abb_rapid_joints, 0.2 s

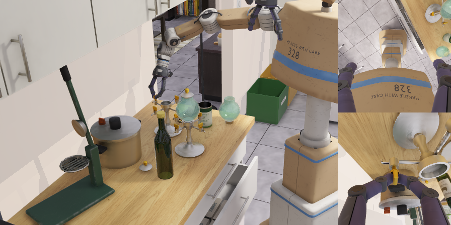R joints 72 70 -104 43 -37 38 -24, 413 -645 173, 46 22 -86, -27 96 9, 1, tips 0 -8 144, 0 9 145. L joints 165 -18 -130 67 -7 89 -45, 281 -42 606, 0 0 -100, 0 -100 0, 126, tips 0 75 146, 0 -74 147. Torso joints 756. Base. Camera 1338 1062 1082, -45 -77 -46, -85 53 -6
T_ROB_R: MoveAbsJ [71.8,70.3,-103.9,43.1,-37.0,38.0,-24.2], vmax, fine, tool0;
T_ROB_R: g_MoveTo 0.6;
T_ROB_R: Set_thumb [0.0,-8.1,144.3];
T_ROB_R: Set_index [0.0,9.1,145.1];
T_ROB_L: MoveAbsJ [165.3,-18.1,-130.0,67.4,-7.3,89.4,-45.0], vmax, fine, tool0;
T_ROB_L: g_MoveTo 126.1;
T_ROB_L: Set_thumb [0.0,74.6,146.0];
T_ROB_L: Set_index [0.0,-74.0,146.6];
Set_torso [756.2];
Set_base [0.0,0.0,0.0];

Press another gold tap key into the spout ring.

T_ROB_R: MoveAbsJ [69.8,69.1,-103.6,41.2,-35.5,39.0,-23.6], vmax, fine, tool0;
T_ROB_R: g_MoveTo 0.0;
T_ROB_R: Set_thumb [0.0,19.0,126.7];
T_ROB_R: Set_index [0.0,-30.7,115.7];
T_ROB_L: MoveAbsJ [165.3,-18.2,-130.0,67.2,-7.3,89.5,-44.9], vmax, fine, tool0;
Set_base [-0.1,-0.1,0.0];
